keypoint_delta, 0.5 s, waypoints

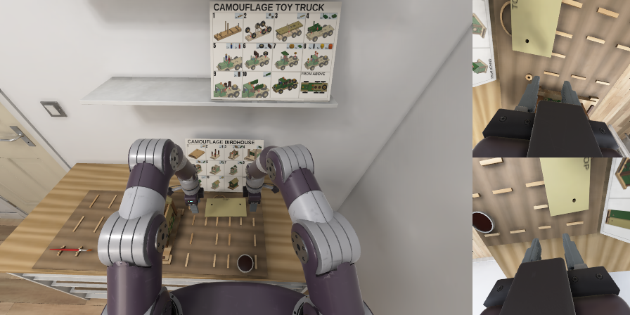R 74 734 463, 0 100 -1, -2 1 100, 44. L -183 735 456, 0 100 -1, 2 -1 -100, 44. Base. Camera 868, 0 69 73, 100 0 0

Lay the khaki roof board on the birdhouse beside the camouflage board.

R500559557500500501500499501 L500559555500500502500499502 B500500500
